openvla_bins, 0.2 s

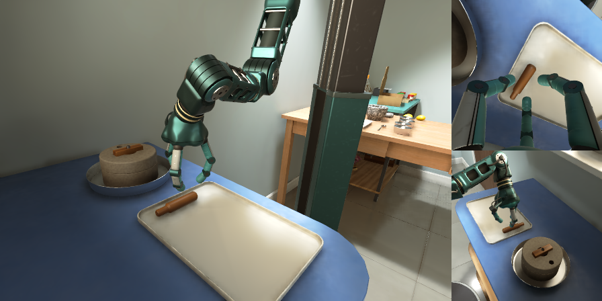R -92 65 576, -4 93 37, 73 28 -62, 46, tips 0 -32 153, 27 15 152, -26 15 152. Base. Camera 347, 3 -93 -36

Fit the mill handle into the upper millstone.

132 130 127 128 128 128 79 128 128 128 128 128 128 128 128 128 128 128 128
